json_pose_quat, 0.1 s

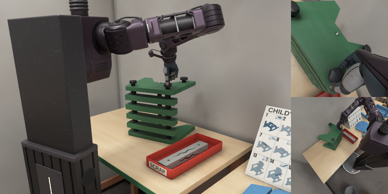R 424 -162 1040, -25 -7 -97, 93 26 -26, 20, tips 11 17 105, 12 61 105, 5 38 53, -9 36 47, -18 35 43. Base. Camera -625 -671 1290, 83 50 -26, 51 -86 -4
{"arm": {"position": [0.424, -0.162, 1.040], "rotation": [0.078, -0.601, -0.788, 0.104], "gripper": 0.020, "thumb": [0.011, 0.017, 0.105], "index": [0.012, 0.061, 0.105], "middle": [0.005, 0.038, 0.053], "ring": [-0.009, 0.036, 0.047], "little": [-0.018, 0.035, 0.043]}, "base": [0.000, 0.000, 0.000]}

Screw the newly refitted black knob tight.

{"arm": {"rotation": [0.077, -0.585, -0.801, 0.104], "gripper": 0.004, "thumb": [0.017, 0.031, 0.102], "index": [0.014, 0.047, 0.102], "middle": [0.005, 0.037, 0.053]}}
